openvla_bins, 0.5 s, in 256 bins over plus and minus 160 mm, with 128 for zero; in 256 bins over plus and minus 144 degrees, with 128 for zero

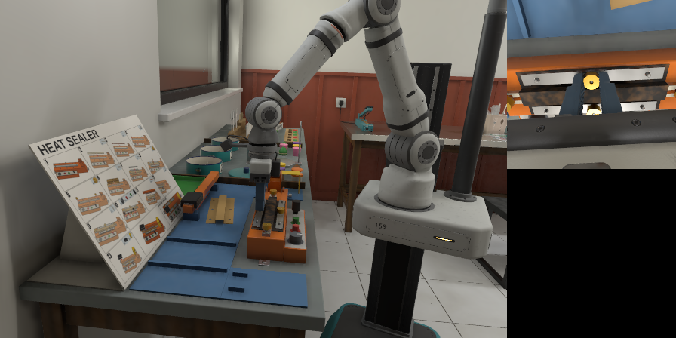R 16 86 893, -3 96 27, 9 -26 96, 18. Base. Camera 1201, 3 -96 -27

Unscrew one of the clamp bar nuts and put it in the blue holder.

128 125 128 128 122 126 0 128 128 128
